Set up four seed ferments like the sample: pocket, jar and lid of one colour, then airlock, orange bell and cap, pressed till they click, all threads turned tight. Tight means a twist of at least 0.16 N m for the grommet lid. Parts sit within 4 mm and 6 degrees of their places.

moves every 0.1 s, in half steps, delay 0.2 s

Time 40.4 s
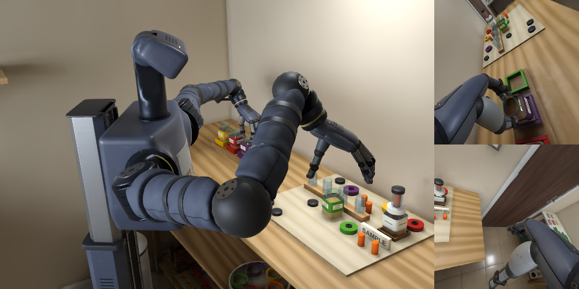C522 R560615479500600500599500488096t515488623i521606624m504606625r487607622l472604602e506593411 L523685709500600500435500576039t515482624i524428625m506428625r490457556l478458551e470624666

L500500498500504500500t500497500i500502500m500502500
Lt500501500i500499500m500499500
Lt500502500i500497500m500497500
L498496502500498500500t500502500i500496500m500496500
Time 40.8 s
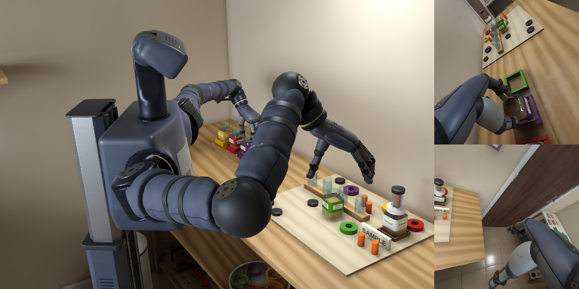C522 R560615479500600500599500488096t515488623i521606624m504606625r487607622l472604602e506593411 L523685709500600500436500577042t515484625i524427626m506427625r490457556l478458551e470624666

L498490500t500504500i500494500m500494500r500501501l500501501
L500472498t500508500i500491500m500491500r500501502
L503454494t500506500m500492500r500502506l501502505
L515438473498502500500t500503500i499495500r500501504l500501503
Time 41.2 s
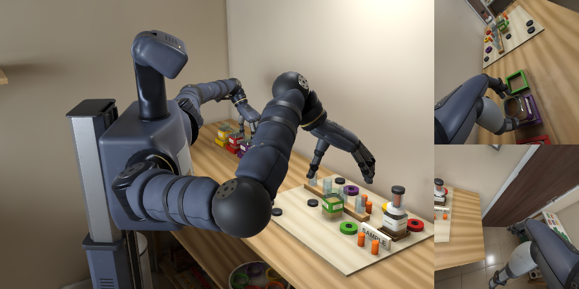C522 R560615479500600500599500488096t515488623i521606624m504606625r487607622l472604602e506593411 L523682709500600500436500577054t515489625i524420625m506420625r490458557l478459551e469624666

L527434446500504500500r500501507l501501506
L539450421500504500500
L549472402500504500500t500499500r500501503l501501504e464520495
L556490395500506500500r500500502e480518496
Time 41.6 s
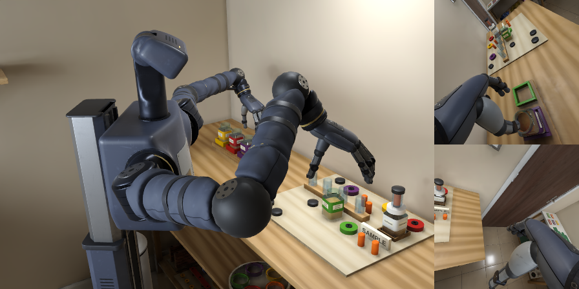C522 R560615479500600500599500489096t515488623i521606624m504606625r487607622l472604602e506593411 L528670699500600500437500578061t515492625i523415625m506415625r490459564l479460558e462625665

L558498393498506500500
L556500393498504500500
L556500391498504500500
L556500391498506498500
